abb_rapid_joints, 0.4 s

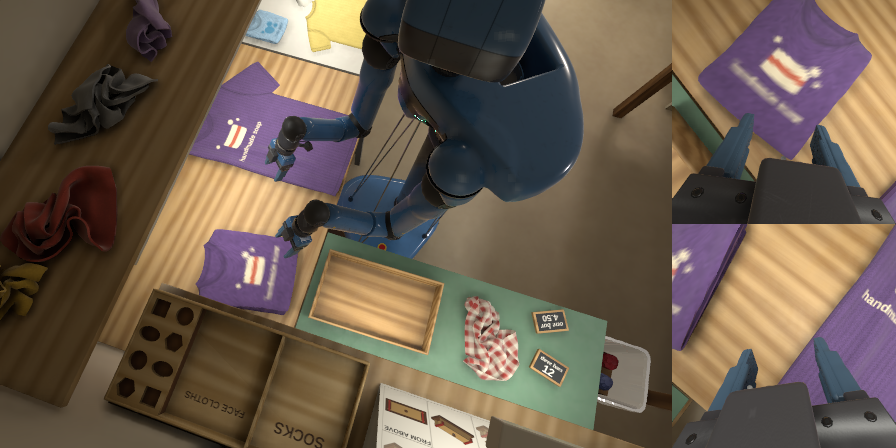R joints -12 2 133 -1 -107 2, 478 -133 175, 46 8 -89, 17 -99 0, 65. L joints -15 6 129 -11 -103 14, 520 145 196, 56 5 -83, 9 -100 0, 65. Torso joints 672. Base. Camera 445 448 1398, -9 -25 -96, -95 33 0
T_ROB_R: MoveAbsJ [-12.4,2.3,132.6,-1.4,-107.1,1.7], vmax, fine, tool0;
T_ROB_R: g_MoveTo 64.7;
T_ROB_L: MoveAbsJ [-14.6,6.4,129.3,-11.3,-102.9,13.7], vmax, fine, tool0;
T_ROB_L: g_MoveTo 65.1;
Set_torso [671.7];
Set_base [0.0,0.0,0.0];

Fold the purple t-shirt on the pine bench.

T_ROB_R: MoveAbsJ [-12.4,2.2,132.6,-1.4,-107.1,1.8], vmax, fine, tool0;
T_ROB_L: MoveAbsJ [-14.6,6.4,129.4,-11.3,-102.9,13.7], vmax, fine, tool0;
Set_base [3.8,2.6,-9.8];
